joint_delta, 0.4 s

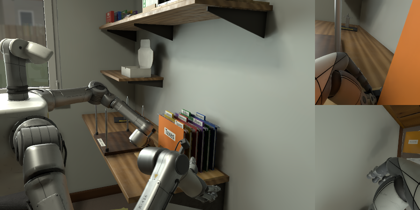R joints -2 54 27 129 -128 77 -37, 539 -404 214, 85 49 -17, 23 -66 -71, 104, tips 9 -10 133, 25 112 135, 7 113 135, -11 113 131. L joints 86 41 -106 82 -143 76 -5, 775 250 26, 71 -7 -71, -18 -98 -7, 0, tips 17 -40 134, 17 -63 135, 7 -48 75, -11 -44 66. Torso joints 741. Base. Camera -26 -978 619, 53 82 -22, 84 -54 2

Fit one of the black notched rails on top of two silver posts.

Ri500500500r500500500 L526521506526518511484500t502479492i504520492m500500495r500498495 B500500500
